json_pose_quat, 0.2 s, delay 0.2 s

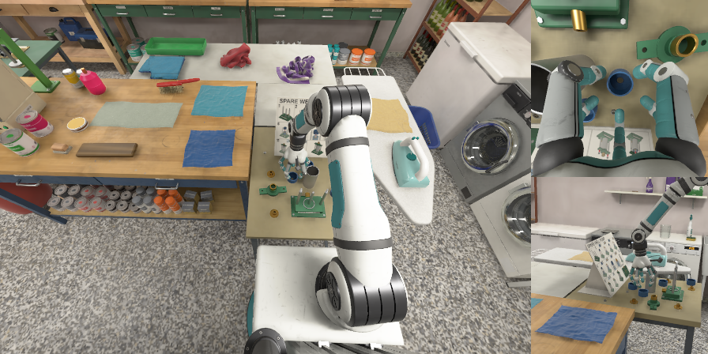R 600 72 75, -17 -2 -99, 78 60 -15, 73, tips 0 -44 147, 42 -14 147, 26 36 147, -26 36 147, -43 -14 147. Base. Camera 13 190 938, 54 2 -84, 3 -100 0
{"arm": {"position": [0.600, 0.072, 0.075], "rotation": [0.072, -0.442, -0.893, 0.048], "gripper": 0.073, "thumb": [0.000, -0.044, 0.147], "index": [0.042, -0.014, 0.147], "middle": [0.026, 0.036, 0.147], "ring": [-0.026, 0.036, 0.147], "little": [-0.043, -0.014, 0.147]}, "base": [0.000, 0.000, 0.000]}

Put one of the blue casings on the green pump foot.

{"arm": {"position": [0.600, 0.072, 0.040], "rotation": [0.068, -0.460, -0.884, 0.050], "gripper": 0.057, "thumb": [0.000, -0.035, 0.147], "index": [0.034, -0.011, 0.147], "middle": [0.021, 0.029, 0.147], "ring": [-0.021, 0.029, 0.147], "little": [-0.034, -0.012, 0.147]}}
